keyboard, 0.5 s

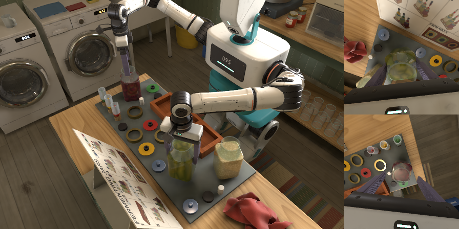R -236 740 1037, 0 100 0, -15 0 99, 114. L 9 799 561, 1 100 0, -93 1 37, 90. Base. Camera 1824, -2 72 69, 100 3 0

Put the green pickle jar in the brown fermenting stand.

L> d7 r16 w117 e14 x10
